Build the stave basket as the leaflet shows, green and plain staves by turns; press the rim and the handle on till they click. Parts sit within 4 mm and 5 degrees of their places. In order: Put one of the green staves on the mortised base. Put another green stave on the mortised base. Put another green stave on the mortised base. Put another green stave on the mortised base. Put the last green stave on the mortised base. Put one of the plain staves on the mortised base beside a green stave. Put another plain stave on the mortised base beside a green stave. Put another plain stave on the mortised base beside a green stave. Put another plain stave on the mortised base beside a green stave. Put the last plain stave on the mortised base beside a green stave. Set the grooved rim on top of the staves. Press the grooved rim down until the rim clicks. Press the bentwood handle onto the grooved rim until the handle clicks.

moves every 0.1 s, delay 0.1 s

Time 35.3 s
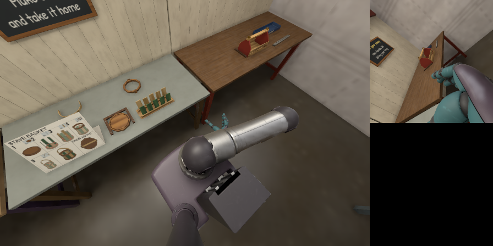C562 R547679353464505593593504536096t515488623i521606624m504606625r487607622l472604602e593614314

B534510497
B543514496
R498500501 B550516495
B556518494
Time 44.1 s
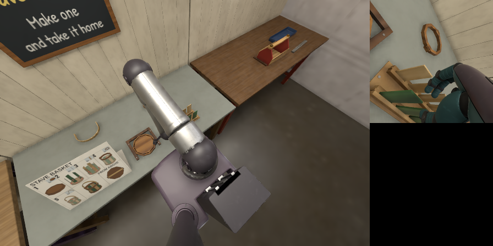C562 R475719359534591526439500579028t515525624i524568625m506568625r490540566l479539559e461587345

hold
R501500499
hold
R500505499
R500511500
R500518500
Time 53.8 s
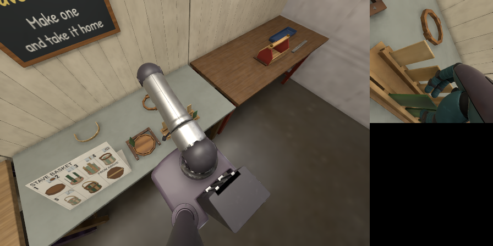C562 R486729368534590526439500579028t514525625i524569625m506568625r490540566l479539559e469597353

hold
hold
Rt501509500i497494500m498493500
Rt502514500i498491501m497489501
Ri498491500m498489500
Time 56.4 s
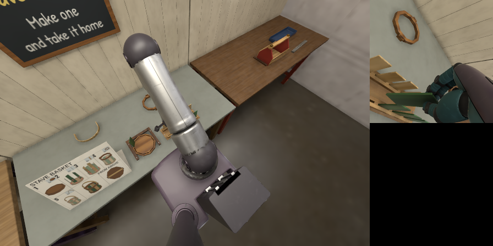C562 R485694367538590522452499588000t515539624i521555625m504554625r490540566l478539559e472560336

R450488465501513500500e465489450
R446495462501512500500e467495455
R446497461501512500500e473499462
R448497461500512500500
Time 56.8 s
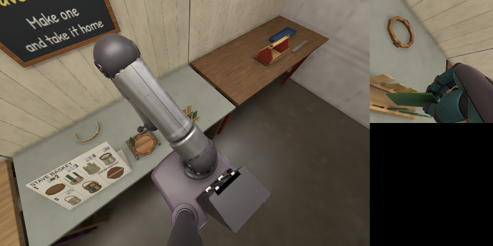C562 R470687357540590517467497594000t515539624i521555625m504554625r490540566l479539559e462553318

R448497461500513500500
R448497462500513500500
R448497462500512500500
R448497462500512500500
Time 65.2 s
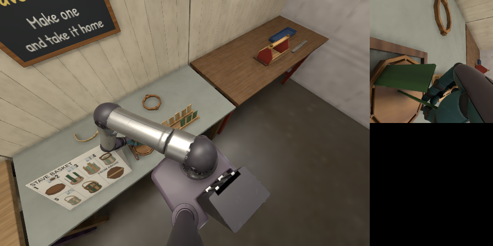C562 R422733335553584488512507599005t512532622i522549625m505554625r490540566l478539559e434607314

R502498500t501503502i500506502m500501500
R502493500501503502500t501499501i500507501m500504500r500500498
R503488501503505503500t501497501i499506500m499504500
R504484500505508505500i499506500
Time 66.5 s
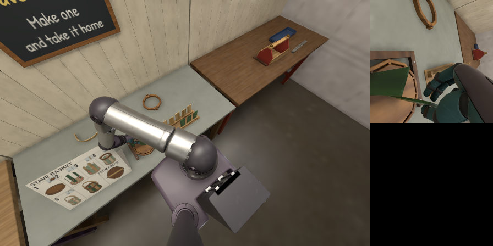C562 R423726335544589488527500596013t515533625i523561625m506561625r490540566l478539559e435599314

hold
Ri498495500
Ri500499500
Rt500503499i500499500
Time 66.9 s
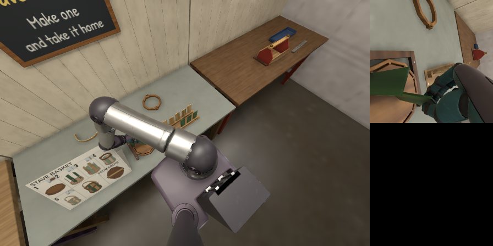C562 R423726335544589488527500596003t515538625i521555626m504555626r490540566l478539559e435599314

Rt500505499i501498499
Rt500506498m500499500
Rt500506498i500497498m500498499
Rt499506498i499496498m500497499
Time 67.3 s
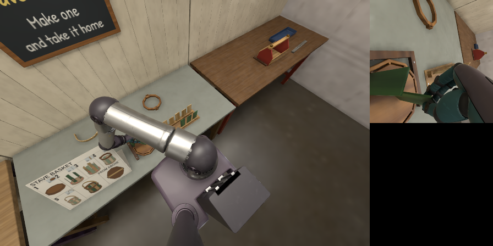C562 R423726335544589488527500596001t515539624i522555626m504556626r490540566l478539559e435599314

Ri499495498m500496498
hold
hold
R501494499
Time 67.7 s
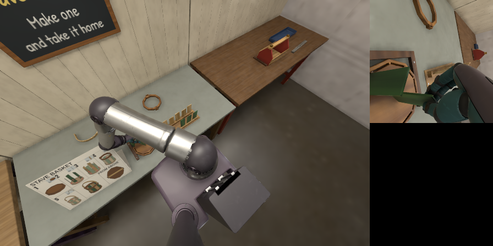C562 R423726335544589488527500596000t515539624i521555625m504555625r490540566l478539559e435599314

R501490496
R498490488
R495495480
R494499474
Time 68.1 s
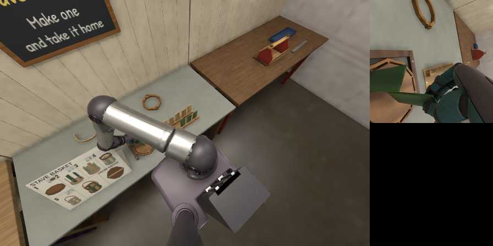C562 R422723332544589488527500596000t515539624i521555625m504555625r490540566l478539559e435597314

R494500472e493503483
R494500475
R495500480
R498500487
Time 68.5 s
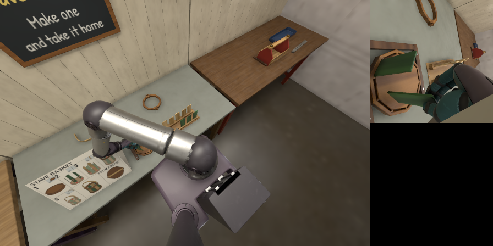C562 R420723323544589488527500596000t515539624i521555625m504555625r490540566l478539559e433598308

hold
hold
R501499500
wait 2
R502500500498501500500
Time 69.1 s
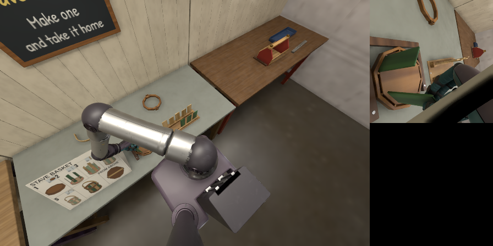C562 R419724321544589488527500596000t515539624i521555625m504555625r490540566l478539559e433598307

R502501500496501501500
R501503500495501501500
R501503499
R501503499498501500500
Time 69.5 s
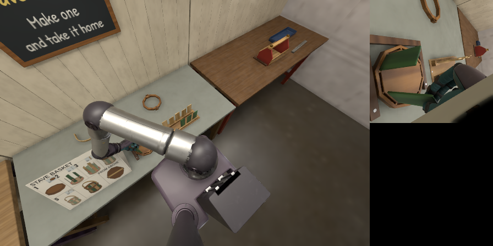C562 R419724321543589484528504596000t515539624i521555625m504555625r490540566l478539559e433598309

R501503499
R502504499
R502504499
R502504499
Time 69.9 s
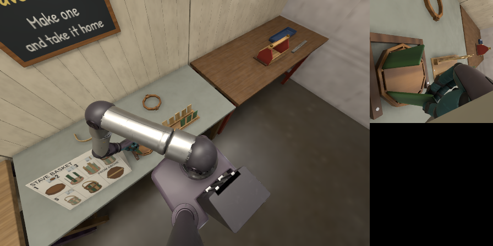C562 R419726320543588482529505596000t515539624i521555625m504555625r490540566l478539559e433600310

R501504500
hold
hold
hold
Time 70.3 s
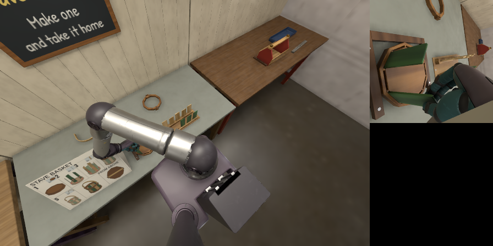C562 R419727320543588482529505596000t515539624i521555625m504555625r490540566l478539559e433601310

hold
R501502500
R501504500
R502506500
R502506500
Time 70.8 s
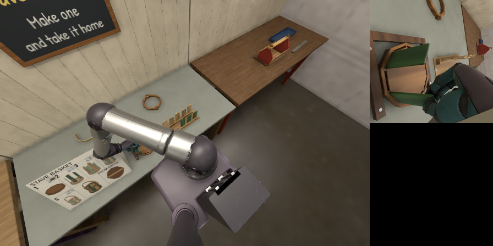C562 R419728320543588482529505596000t515539624i521555625m504555625r490540566l478539559e433602310

hold
hold
R501500499
hold
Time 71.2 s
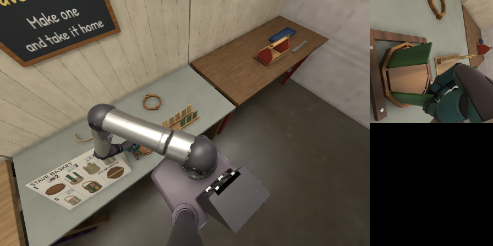C562 R419730320543588482529505596000t514539624i521555625m504555625r490540566l478539559e433603310

hold
R501496500
R502492500
R502492501
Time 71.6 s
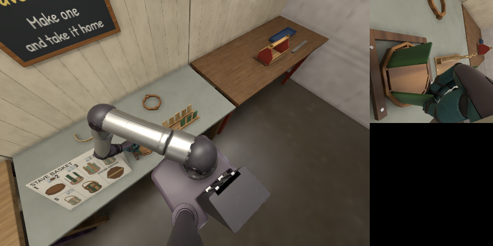C562 R419729320543588482529505596000t514539624i521554625m504555625r490540566l478539559e433603310

R502495500
hold
hold
R501498502501500499500
R501497505501500497500
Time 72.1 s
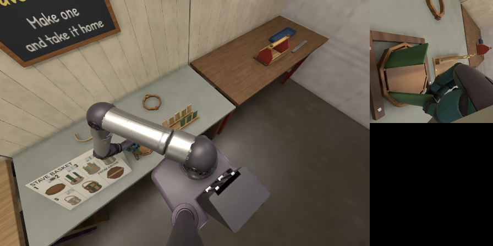C562 R419728320543588482529505596000t514539624i521554625m504555625r490540566l478539559e433601310

R503499509
R504502511
R504505509
R503506505
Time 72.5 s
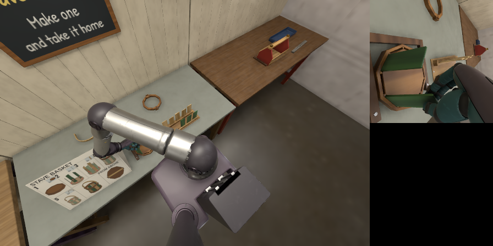C562 R420728323546587483529504596000t514539624i521554625m504555625r490540566l478539559e433602311

hold
Rt500501500i500501501m501499500
Rt501501500i500500501
Rm501498500
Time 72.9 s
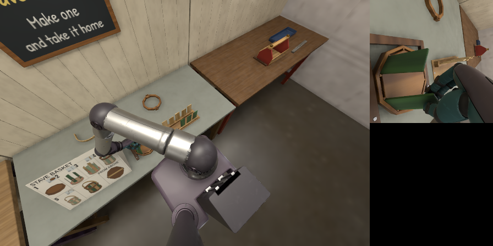C562 R420729324546587483529504596001t514539624i521554625m504555626r490540566l478539559e433604311

Rt501503499m500496499
Rm500497499
Rt500501500i499500500m500500499
Rt500499500i500502500m500502500
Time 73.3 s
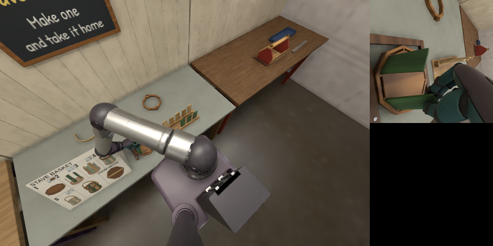C562 R420729324546587483529504596002t514537625i521554626m504554626r490540566l478539559e433604311

R502496500502500501500t500497500i500504500m500505500
R502492500503499501500t500496499i500506500m499507500
R502490500504499502500t501498499i501505500m501505500
R502490500504499502500i502503500m501502500e498490491
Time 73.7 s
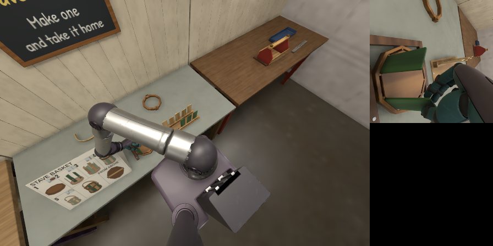C562 R420727324545588486528501596016t514530625i521560626m504561626r490540566l478539559e433602310

R502493500t501503499m502500500e498493492
Rt501504499i502500500
R501498500t501505499
hold
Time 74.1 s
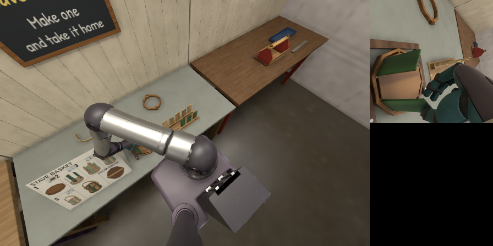C562 R420726324544589488528500596016t515530625i524561626m506561626r490540566l478539559e433600308

Rt501506499
Rt500502500i497494500m498493500
Rt501514499
hold
hold
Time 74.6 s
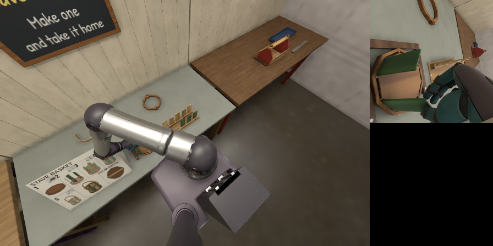C562 R420726324544589488528500596007t514533626i521555626m504555626r490540566l478539559e433600308

hold
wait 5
Rt502513496
Rt503517494
Rt503521491
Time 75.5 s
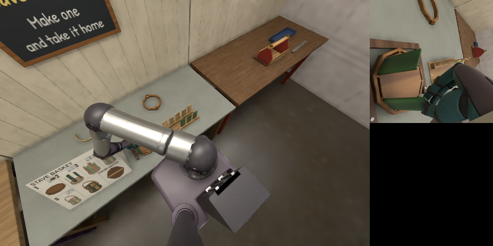C562 R420726324544589487528500596005t514535626i521555626m504554626r490540566l478539559e433600309

Rt504521490
Rt505522489
hold
Rt506520492i500499499m500498498
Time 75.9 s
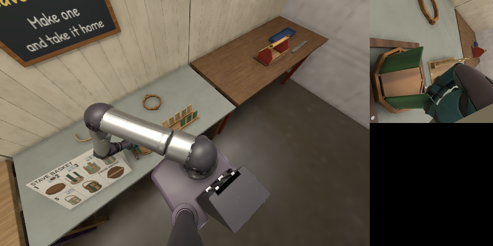C562 R420726324544589487528500596000t514540623i521555626m504555626r490540566l478539559e433600309

Rt506519495i501498499
Rt506518497i501496498m499496497
Rt506517497m500495497
Rt506517496i499496498m500494497
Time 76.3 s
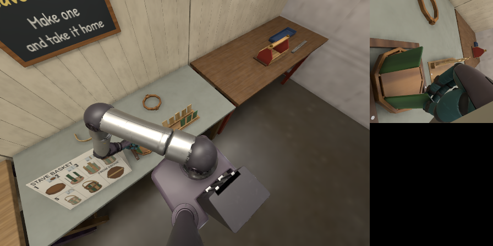C562 R420725324544589487528500596000t515540625i522554625m503555625r490540566l478539559e433600309

hold
hold
R502495501
R501490498
R499491492
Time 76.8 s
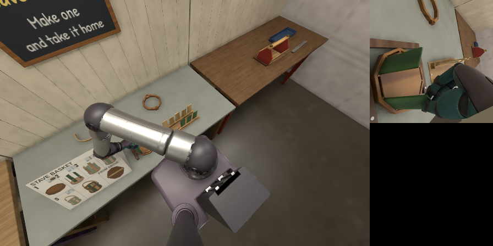C562 R420725324544589487528500596000t515538626i521553624m503553624r490540566l478539559e433599309

R498495487t500495497i500500501m502500501
R498499488t499493497i499496500m503499501
Rt498493496i499492499m503499502
Rt498495495m501499501
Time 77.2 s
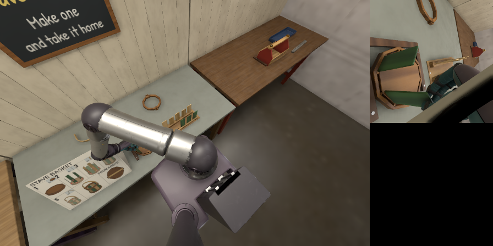C562 R419723320544589488528500596003t516536624i521553625m505555626r490540566l478539559e432598306

Rt500502500i501500500m499500500
Rt500508503i501505501m498500499
Rt501509503i501509501
Rt501508502i500504500
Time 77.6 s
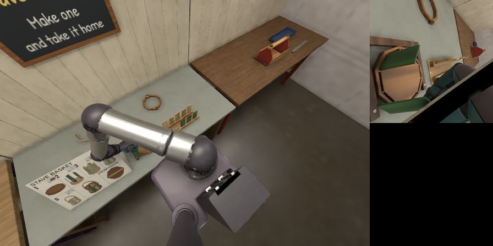C562 R419723320544589488528500596003t515535623i521552625m505554626r490540566l478539559e432598306

Rt501507500m499500499
Ri499496498m499499498
Rt500505498i499493498m500497497
Rt500502496i499490497m500496497
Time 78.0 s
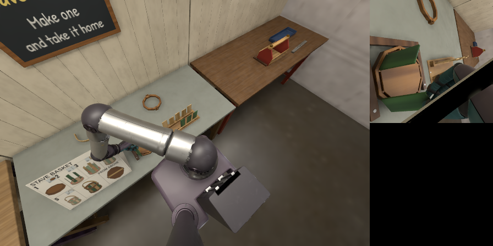C562 R419723320544589488528500596001t516541626i521558626m503556626r490540566l478539559e432598306

Rt498494498i499490498m501494498
Rt498493497i500491498m501494499
hold
Rt501510500i502508502m500505503
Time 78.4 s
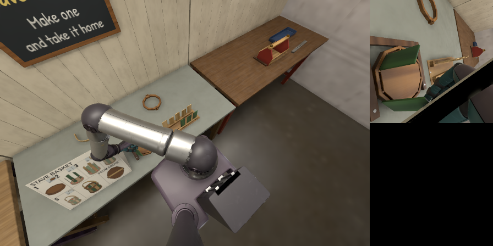C562 R419723320544589488528500596002t514533624i520549624m504551624r490540566l478539559e432598306

Rt502513501i501510502m500510504
Rt501511500i501509501m499512504
Ri499508500
Rt501505499i499503500m500498499
